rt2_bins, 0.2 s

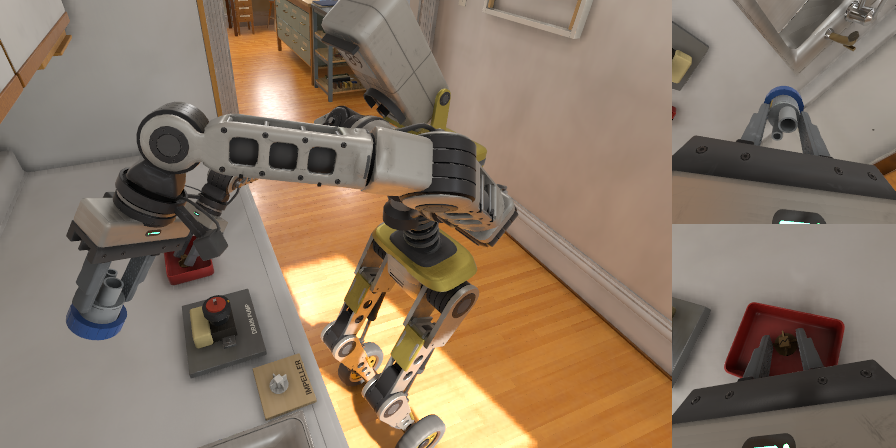R 511 -213 24, 66 19 -73, 29 -96 1, 34. L 643 158 316, 56 -6 -82, 77 40 50, 41. Base. Camera 594 566 665, -43 -66 -61, -84 54 1

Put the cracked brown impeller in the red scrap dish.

0 128 128 127 128 128 128 158 128 128 128 128 128 128 182 128 128 128
